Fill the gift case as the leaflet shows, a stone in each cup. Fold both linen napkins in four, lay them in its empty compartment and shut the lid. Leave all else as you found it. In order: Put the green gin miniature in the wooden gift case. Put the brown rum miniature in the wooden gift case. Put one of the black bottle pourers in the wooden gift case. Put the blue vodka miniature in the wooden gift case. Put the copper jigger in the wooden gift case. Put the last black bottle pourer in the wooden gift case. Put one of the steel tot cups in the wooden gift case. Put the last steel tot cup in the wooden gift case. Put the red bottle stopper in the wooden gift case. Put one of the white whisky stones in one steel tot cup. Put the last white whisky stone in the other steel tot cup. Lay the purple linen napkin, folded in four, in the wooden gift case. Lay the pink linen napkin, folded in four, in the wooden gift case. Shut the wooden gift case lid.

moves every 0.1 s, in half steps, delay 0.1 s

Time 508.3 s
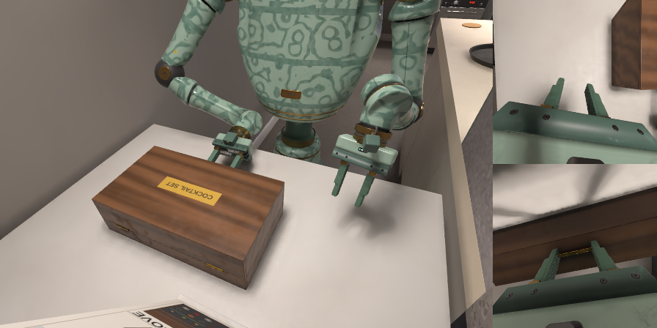C540 R471631395457521412590500457060e434585464 L548617353474590466422501563041e602601421

hold
R501500496501498497525
hold
R499500498502498499500
R501500502
R504498511
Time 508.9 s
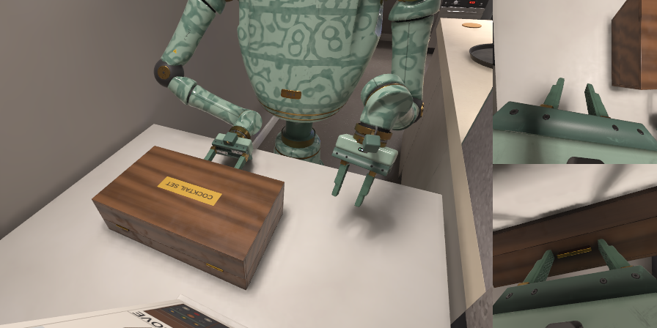C540 R471631395458522412590499457085e434584464 L548617353474590466422501563041e602601421

R510494522
R513490531
R515486537
R511482536506500498500
R505478532513500495500
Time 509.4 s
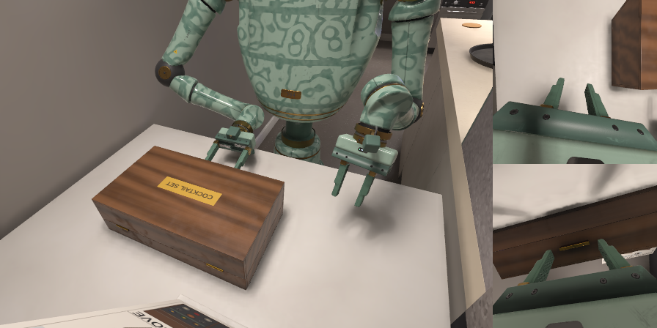C540 R473629401459522412591499458085e434585468 L548617353474590466422501563041e602601421

R501476525516500492500
R497476522516500492500
R499476520512500493500
R500480517511500496500
R499484515509500497500
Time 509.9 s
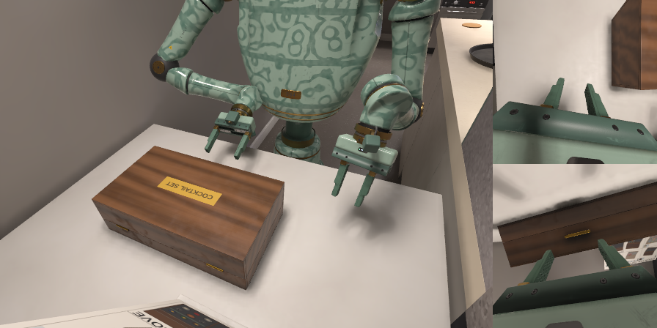C540 R474623408461536415591499458085e429582473 L548617353474590466422501563041e602601421

R499488509506500498500
R499494504
R499500503502500499500
R500500500
hold
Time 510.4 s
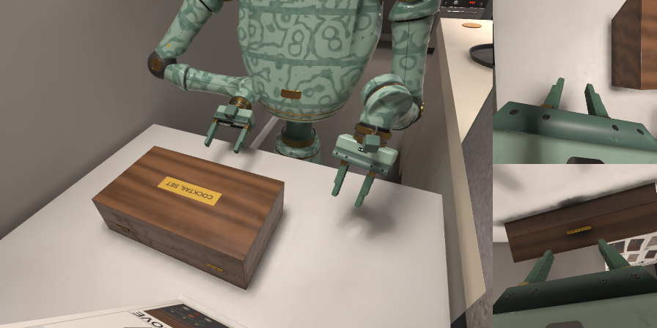C540 R474621411462542418591500458085e427581474 L548617353474590466422501563041e602601421

B499500500
B490500500
B476500500
B463500500
B456500500
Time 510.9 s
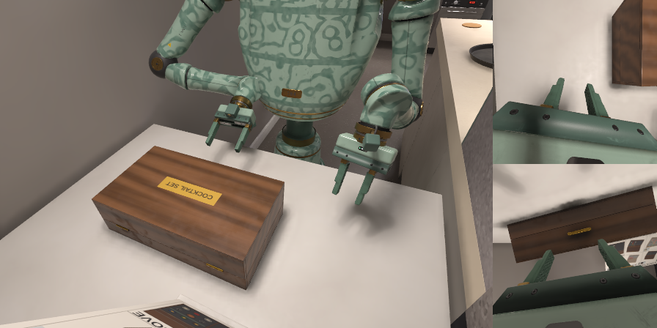C540 R475621414462542418591500458085e429581479 L549617357474591467422501563041e604601425

R502498506 B459500500
B470500500
hold
hold
hold
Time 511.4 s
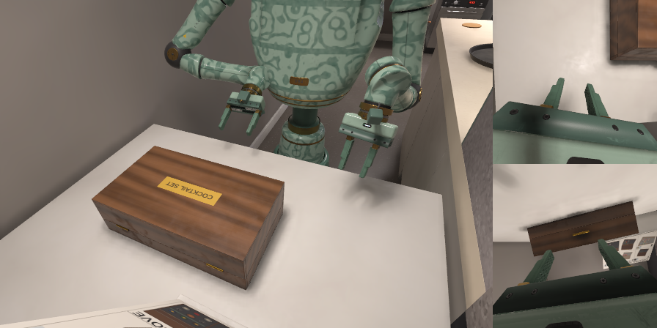C540 R483620432462541417591500458085e436581494 L556616374474590466422501563041e611601441

hold
hold
hold
hold
hold
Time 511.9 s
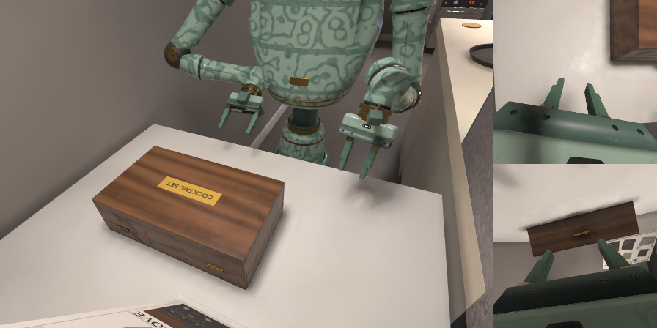C540 R482621431462542418591500458085e436581495 L556616374474590466422501563041e611601441

hold
hold
hold
hold
hold
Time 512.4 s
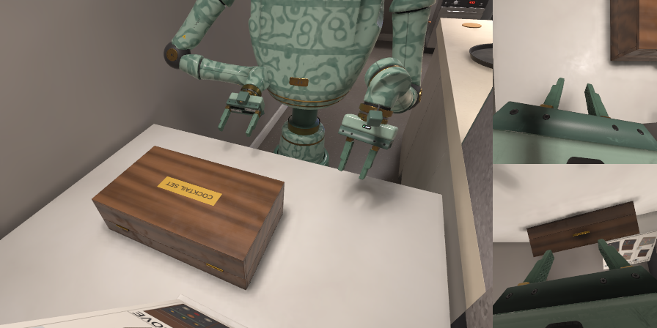C540 R482621431462542418591500458085e436581494 L556617374474590466422501563041e611601441

hold
hold
hold
hold
hold
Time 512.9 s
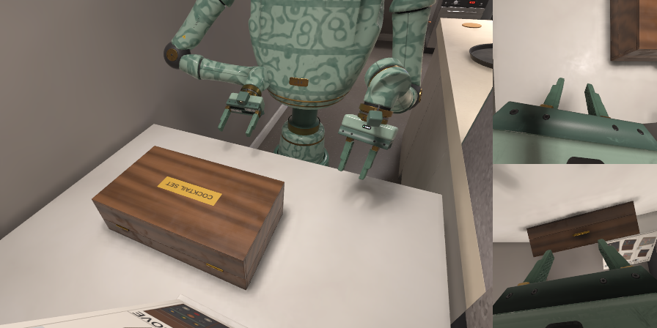C540 R482621431462542418591500458085e436581494 L556617373474590466422501563041e611601441

hold
hold
hold
hold
hold
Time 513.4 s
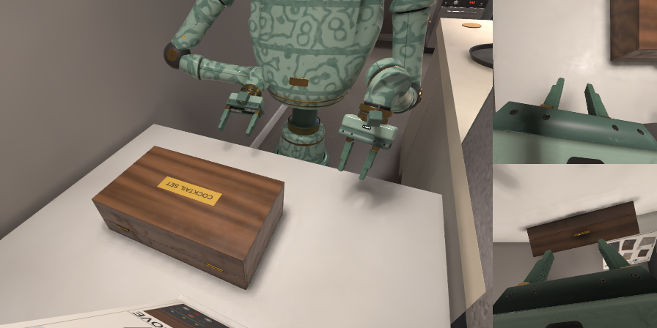C540 R482621431462542418591500458085e436581494 L556617373474590466422501563041e611601441

done
